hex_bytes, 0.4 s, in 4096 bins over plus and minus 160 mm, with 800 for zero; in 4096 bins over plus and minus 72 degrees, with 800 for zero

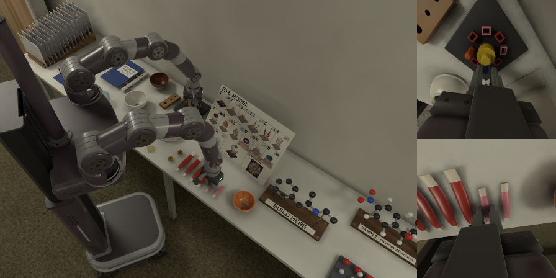R 60 1256 685, 1 100 0, 78 0 -62, 16. L -37 1205 1123, 0 100 0, 100 0 -7, 21. Base. Camera 1275, 3 80 60, 100 -4 0

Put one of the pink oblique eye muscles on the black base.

8246F15C77FB7F6750E376CE79C54D8097F67A3B8E800800800
